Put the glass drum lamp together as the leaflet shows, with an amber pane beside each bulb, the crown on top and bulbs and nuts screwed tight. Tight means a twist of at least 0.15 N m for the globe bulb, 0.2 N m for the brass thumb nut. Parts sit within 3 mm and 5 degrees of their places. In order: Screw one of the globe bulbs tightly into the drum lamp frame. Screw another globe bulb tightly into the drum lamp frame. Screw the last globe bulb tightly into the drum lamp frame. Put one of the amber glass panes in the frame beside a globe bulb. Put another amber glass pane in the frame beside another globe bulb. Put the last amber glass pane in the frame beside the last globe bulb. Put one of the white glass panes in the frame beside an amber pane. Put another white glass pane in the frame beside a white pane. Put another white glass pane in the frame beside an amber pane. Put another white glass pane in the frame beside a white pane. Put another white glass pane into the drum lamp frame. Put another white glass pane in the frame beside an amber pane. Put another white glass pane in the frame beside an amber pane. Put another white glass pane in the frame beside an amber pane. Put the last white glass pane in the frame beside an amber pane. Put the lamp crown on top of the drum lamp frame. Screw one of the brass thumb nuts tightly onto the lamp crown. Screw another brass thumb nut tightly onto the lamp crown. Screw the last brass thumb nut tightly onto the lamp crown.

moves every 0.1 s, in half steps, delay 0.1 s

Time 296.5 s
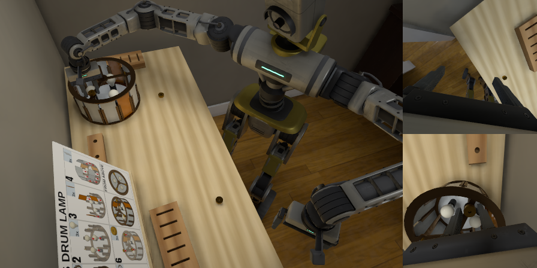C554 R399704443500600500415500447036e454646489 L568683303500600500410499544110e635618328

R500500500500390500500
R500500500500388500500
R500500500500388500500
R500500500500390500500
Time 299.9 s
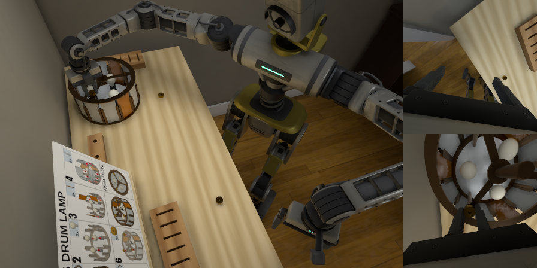C554 R399704443500600500585500553025e454646489 L568683303500600500410499544110e635617328

R500502500500606500500
R500502500500606500500
R500502500500604500500
R500502500500604500500
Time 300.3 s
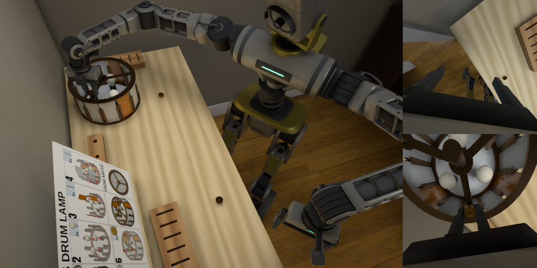C554 R399704443500600500597500477025e454646489 L568683303500600500410499544110e635617328

R500502500500606500500
R500502500500606500500
R500502500500606500500
R500502500500604500500
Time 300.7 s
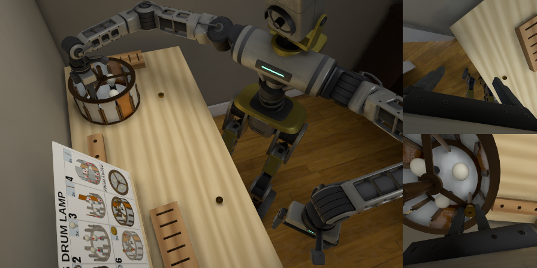C554 R399704443500600500553500415025e454646489 L568683303500600500410499544110e635617328

R500502500500604500500
R500502500500606500500
R500502500500606500500
R500502500500606500500
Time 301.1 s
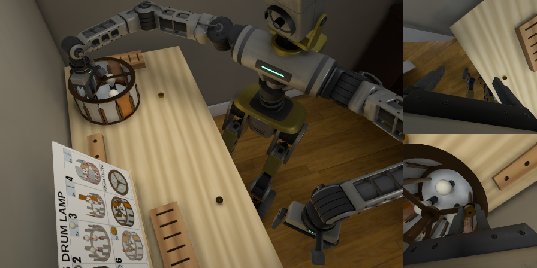C554 R399704443500600500477500403025e454646489 L568683303500600500410499544110e635617328

R500502500500604500500
R500502500500604500500
R500502500500606500500
R500502500500606500500
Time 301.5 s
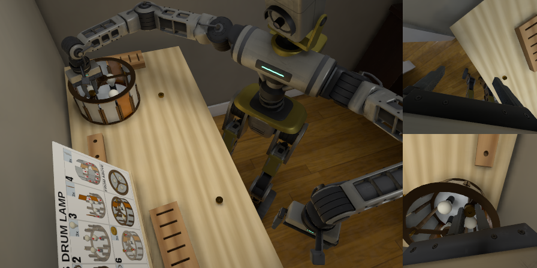C554 R399704443500600500415500447025e454647489 L568683303500600500410499544110e635617328

R500502500500604500500
R500502502500604500500
R500502502500606500500e498492502
R500502500500600500500
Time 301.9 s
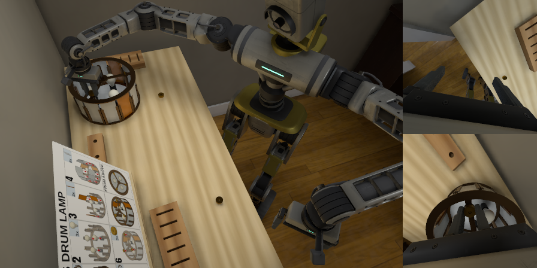C554 R399704443500600500403500522025e454647489 L568683302500600500410499544110e635617328

R500502500500564500500
R500502500500524500511
hold
R500502502500498500500
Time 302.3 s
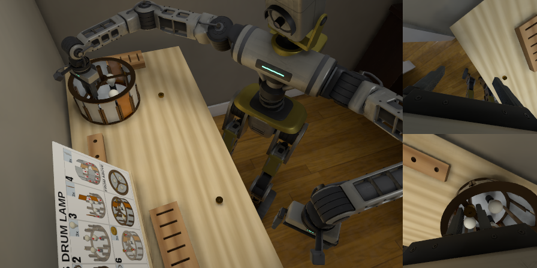C554 R399704443500600500418500558036e454646489 L568683303500600500410499544110e635617328

R500500502500486500500
R500498500500470500500
R500498498500438500500
R498500500500408500500
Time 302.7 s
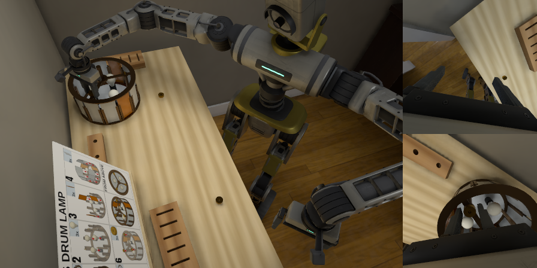C554 R399704443500600500410500543036e454646489 L568683303500600500410499544110e635617328

R500500500500392500500
R500500500500390500500
R500500500500390500500
R500500500500388500500
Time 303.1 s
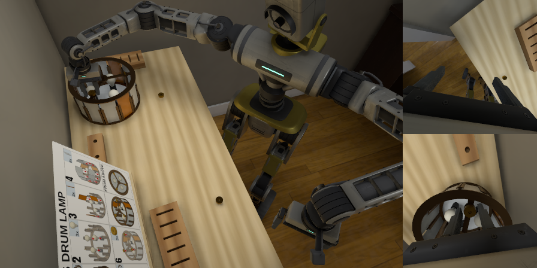C554 R399704443500600500406500466036e454646489 L568683303500600500410499544110e635617328

R500500500500388500500
R500500500500390500500
R500500500500390500500
R500500500500388500500
